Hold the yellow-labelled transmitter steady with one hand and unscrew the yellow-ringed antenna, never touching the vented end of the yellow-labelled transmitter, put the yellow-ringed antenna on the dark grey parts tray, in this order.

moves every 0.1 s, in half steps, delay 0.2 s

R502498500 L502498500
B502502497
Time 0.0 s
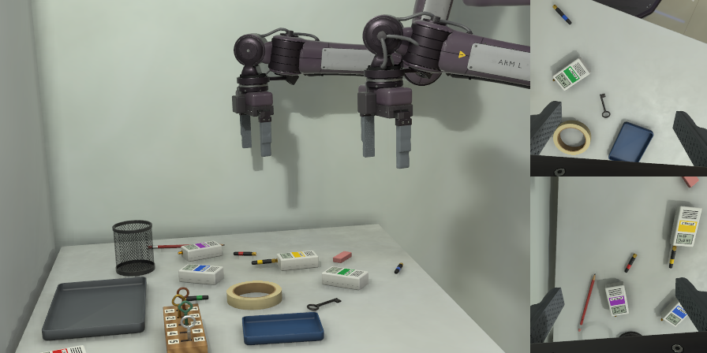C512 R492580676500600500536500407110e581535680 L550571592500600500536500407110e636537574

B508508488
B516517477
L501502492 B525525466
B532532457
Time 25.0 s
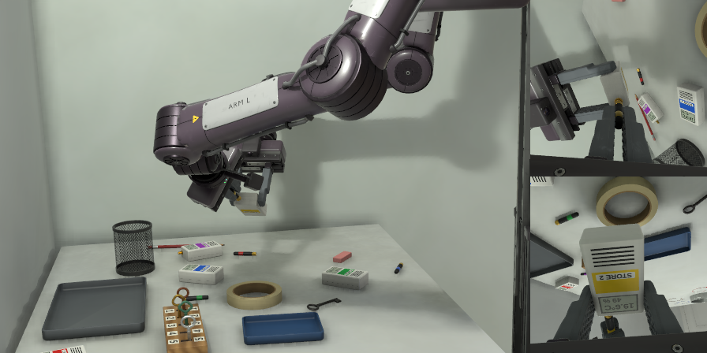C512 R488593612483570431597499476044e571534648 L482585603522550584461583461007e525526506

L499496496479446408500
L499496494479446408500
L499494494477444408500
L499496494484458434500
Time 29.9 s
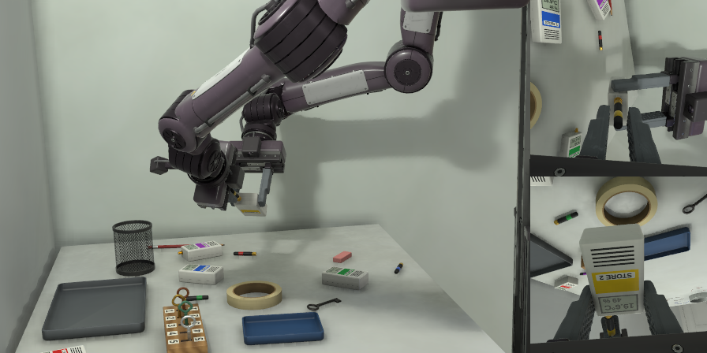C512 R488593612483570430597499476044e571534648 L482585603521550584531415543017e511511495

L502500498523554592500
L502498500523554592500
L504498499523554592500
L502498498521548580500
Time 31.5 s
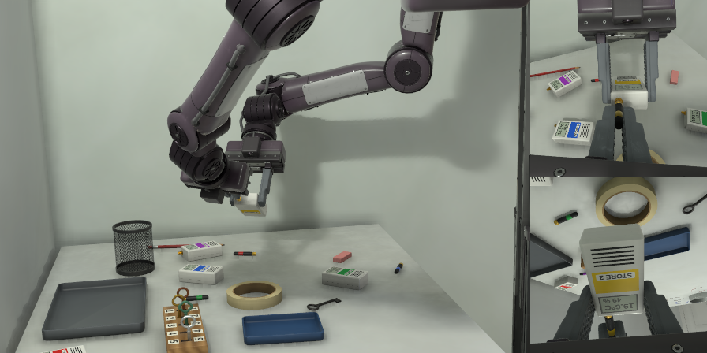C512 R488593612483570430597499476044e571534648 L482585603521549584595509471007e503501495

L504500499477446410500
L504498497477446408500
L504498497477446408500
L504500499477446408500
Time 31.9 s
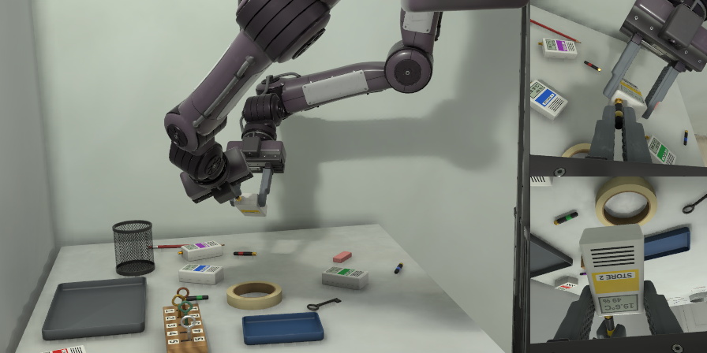C512 R488593612483570430597499476044e571534648 L482585603521550584588453506007e506505495

L502498500477446408500
L504498499477446408500
L504498499477446408500
L504498499479448406500
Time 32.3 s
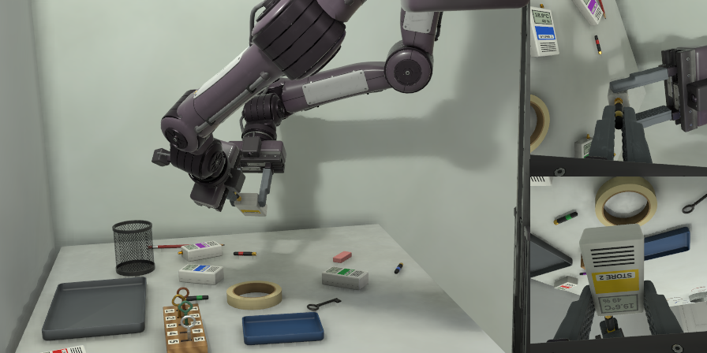C512 R488593612483570430597499476044e571534648 L482585603521550584527415545007e511510495

L504498499479448406500
L504498499477446408500
L504498499477446408500
L504498499479446408500
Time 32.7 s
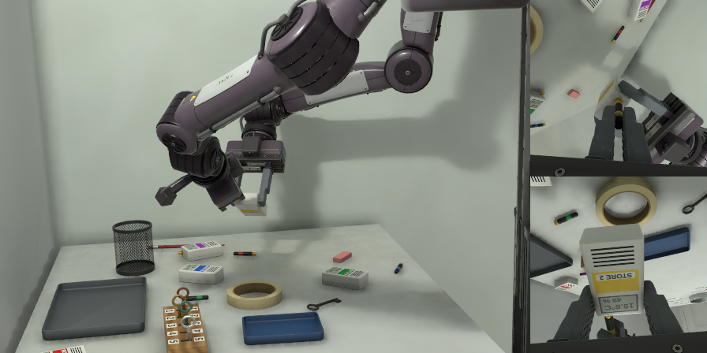C512 R488593612483570431597499476044e571534648 L482586603521550584448433553007e515515497

L504498499479446408500
L504498499477446408500
L502498500477446406500
L502498500479446408500
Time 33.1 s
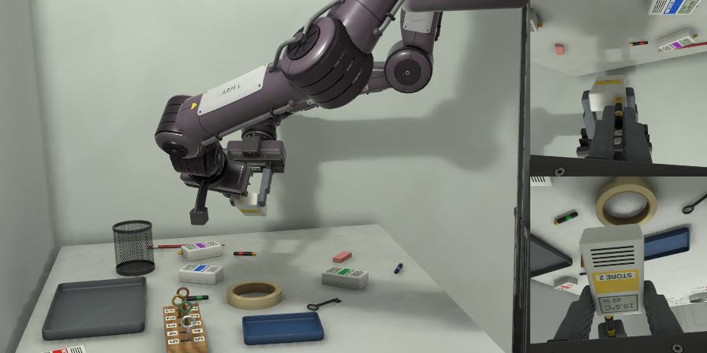C512 R488593612483570431597499476044e571534648 L482586603521550584404496527007e520520500

L502498500479446408500
L504498499479446408500
L502496498477446408500
L502496498477446408500
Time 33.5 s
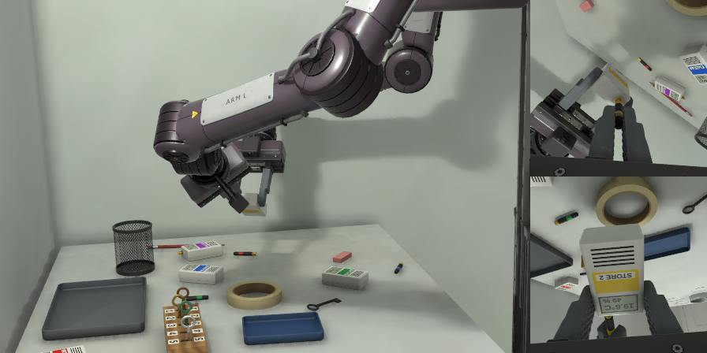C512 R488593612483570431597499476044e571534648 L482586603522550584423562483007e524524504

L501496496479446408500
L501496496479446408500
L501494494479446408500
L501494494479446408500
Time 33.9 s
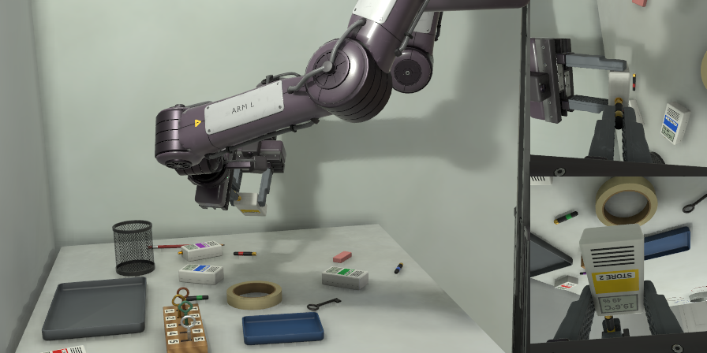C512 R488593612483570430597499476044e571534648 L482585603522550584493586450007e527527508

L499494494479446408500
L499494494481452420500
L499496494490472455500
L499496494498492486500
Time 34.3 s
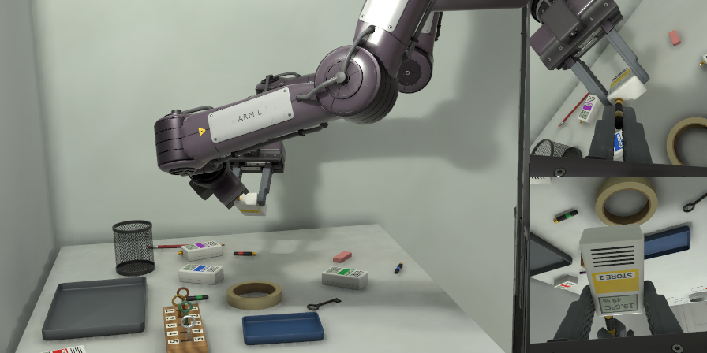C512 R487593611483570430597500476044e571534648 L482585603522550584567555450007e530529513

hold
hold
L502498498500500500500
hold
hold
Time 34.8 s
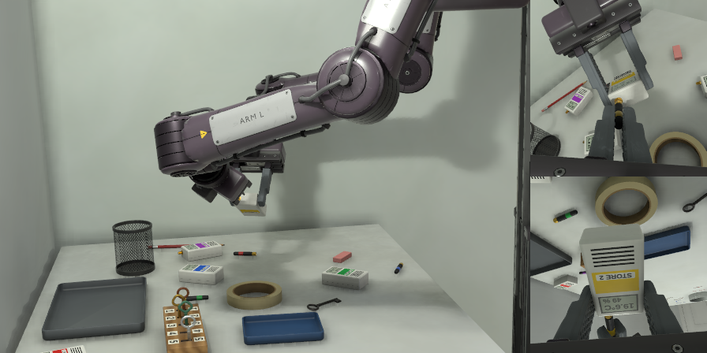C512 R487593611483570430597499476044e571534648 L482585603522550584577544454007e531530514

hold
L502498498500500500500
hold
L502498498
hold
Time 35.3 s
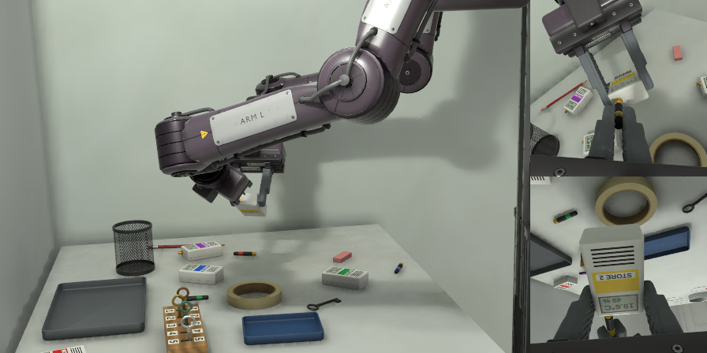C512 R488593612483570430597499476044e571534648 L482585603521550584578543454007e531530514

L502498500500500500500
hold
L502498498
hold
L502498498500500502510
hold
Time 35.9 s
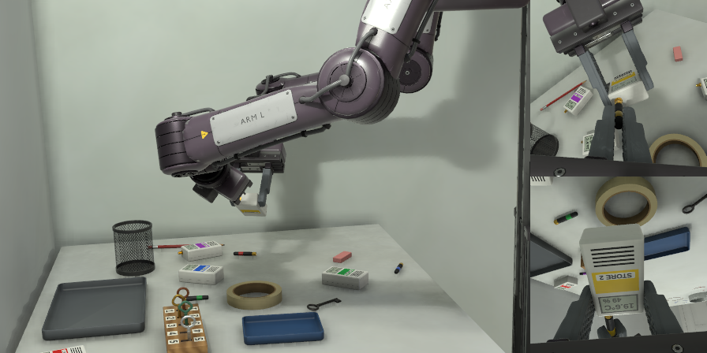C512 R488593612483570430597499476044e571534648 L482585603521550584578543455007e531530514

hold
hold
hold
L501496496508518527500e484490486
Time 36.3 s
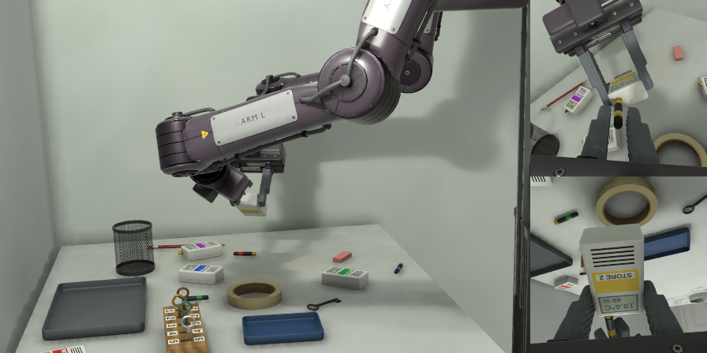C512 R488593612483570430597499476044e571534648 L482585603521550584578543455017e531530514

L501496494517540566500
L499496494523552588500
L502498498523554592500
L502498500523554592500
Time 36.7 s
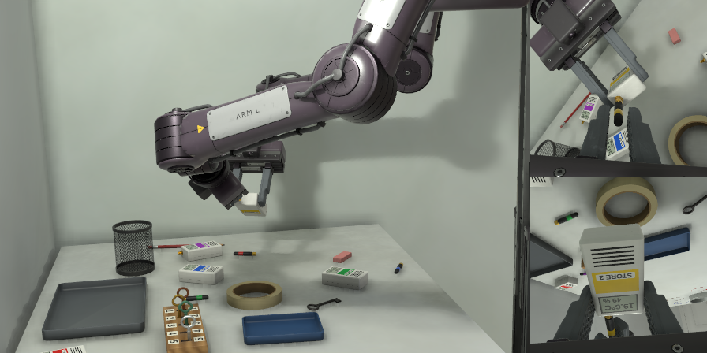C512 R488593612483570430597499476044e571534648 L482585602522550584550569447017e529529511

L504498501523554592500
L504498501523556592500e475482481
L502500500523556592500
L502500500523554592500
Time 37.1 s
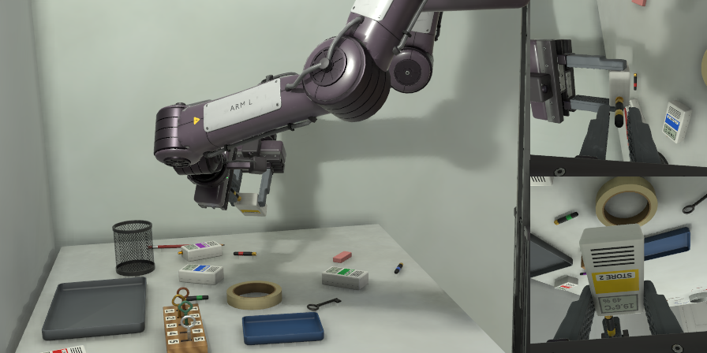C512 R488593612483570430597499476044e571534648 L482585603522550584471586457017e526526507

L502500500523554594500
L504500499523554594500
L504498501523554592500
L502498500523554592500
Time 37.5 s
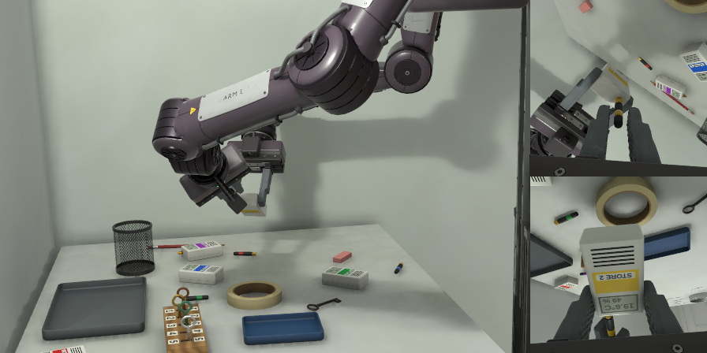C512 R488593612483570430597499476044e571534648 L482585603522550584411546496017e522523502

L502498500523554592500
L502500498523554592500
L502498500523554592500
L502498500523554592500
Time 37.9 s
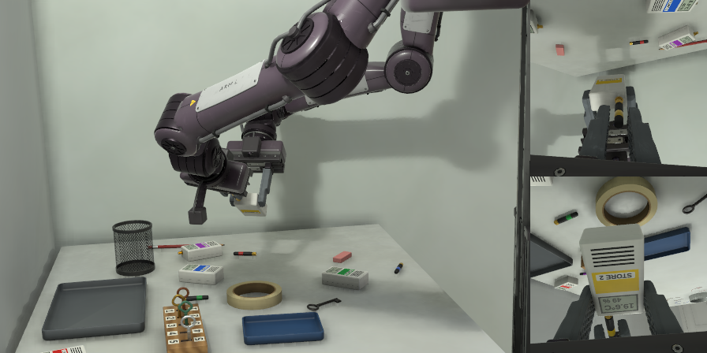C512 R488593612483570430597499476044e571534648 L482585603522550584410476537017e518519499

L502498500523554592500
L502498498523554592500
L502498500523554592500
L502500498523554594500
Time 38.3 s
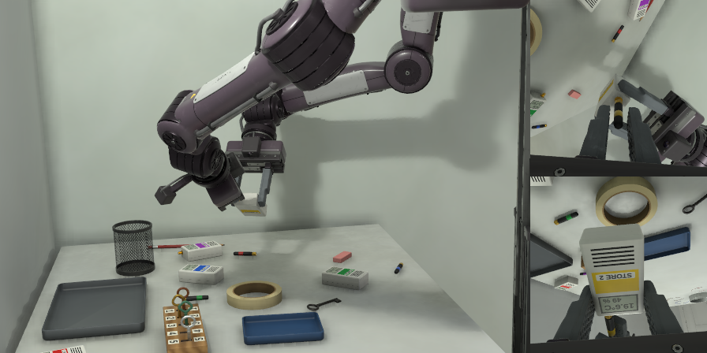C512 R488593612483570430597499476044e571534648 L482585603522550584468422555017e514514496

L502498498523554592500
L504498499523554592500
L502498500523554592500
L502498500523556592500
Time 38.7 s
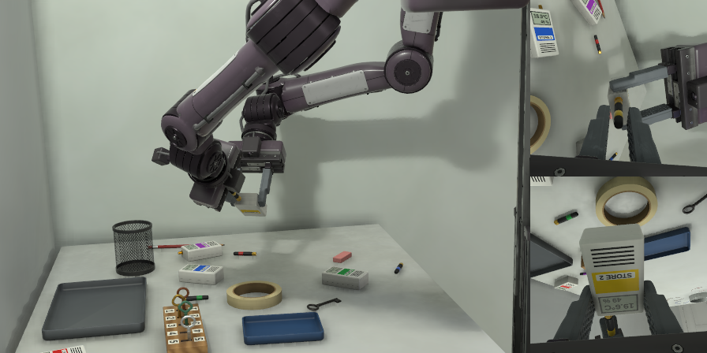C512 R488593612483570430597499476044e571534648 L482585603521550584547420536017e509509495

L502498500523556592500
L502498500523554592500
L502498498525554591500
L504498497518540568500
